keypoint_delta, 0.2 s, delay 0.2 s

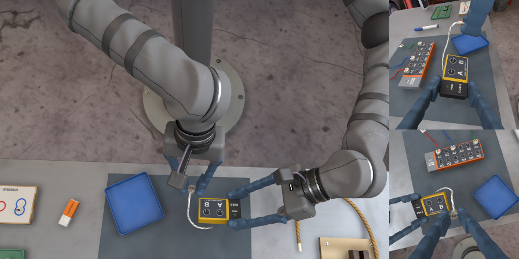R -8 682 142, -4 94 -34, -99 0 12, 15. L 84 750 104, -78 60 -16, 3 30 95, 48. Camera 843, 0 93 36, 100 0 0

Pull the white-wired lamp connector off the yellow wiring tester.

R390502493492513561520513560 L506551484497492510511527523
